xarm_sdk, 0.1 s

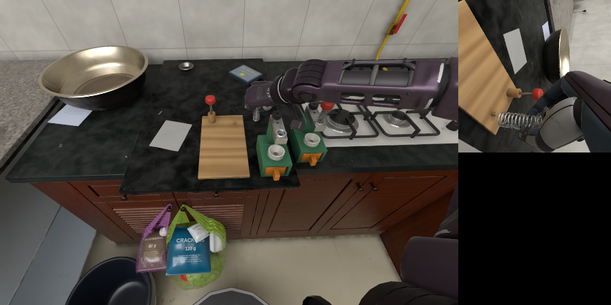R 568 -181 178, 56 -21 -80, 34 94 0, 6, tips 13 26 104, 14 52 105, 6 38 54, -9 35 48, -18 35 44. Base. Head -11 50. Camera 127 -17 541, 63 -12 -77, -19 -98 0
arm.set_servo_cartesian([568.4, -181.5, 178.4, -179.7, 37.0, 160.1])
arm.set_gripper_position(66)
arm.move_thumb(12.9, 26.1, 104.3)
arm.move_index(13.7, 52.2, 105.4)
arm.move_middle(5.7, 37.6, 54.0)
arm.move_ring(-8.5, 35.4, 48.3)
arm.move_little(-18.2, 34.8, 43.7)
base.move(0.0, 0.0, 0.0)
head.move(-10.9, 50.1)

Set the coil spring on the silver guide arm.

arm.set_servo_cartesian([521.6, -201.2, 204.2, -179.7, 36.5, 163.6])
arm.set_gripper_position(0)
arm.move_thumb(13.7, 34.5, 102.1)
arm.move_index(13.9, 44.1, 103.1)
arm.move_middle(5.7, 37.7, 53.8)
arm.move_ring(-8.7, 35.2, 48.6)
arm.move_little(-17.7, 34.4, 43.9)
